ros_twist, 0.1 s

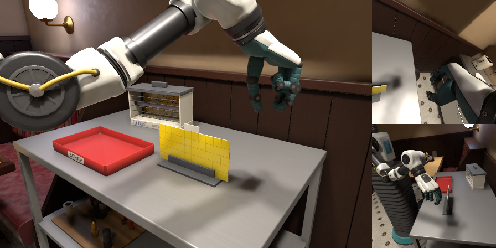R 610 -459 237, 0 0 -100, 84 -55 0, 27, tips 15 26 125, 24 68 126, 6 67 125, -10 41 66, -21 39 59. Base. Camera 144 -683 367, 69 65 -32, 69 -73 -2

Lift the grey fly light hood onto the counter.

twist: {linear: {x: 0.003, y: 0.000, z: -0.002}, angular: {x: 0.00, y: 0.00, z: 0.00}}
gripper: {position: 0.027}
thumb: {thumb_x: 0.000, thumb_y: 0.000, thumb_z: 0.000}
index: {index_x: 0.000, index_y: 0.000, index_z: 0.000}
middle: {middle_x: 0.000, middle_y: 0.000, middle_z: 0.000}
ring: {ring_x: 0.000, ring_y: 0.000, ring_z: 0.000}
little: {little_x: 0.000, little_y: 0.000, little_z: 0.000}
cmd_vel: {linear: {x: 0.022, y: -0.022}, angular: {z: 0.32}}
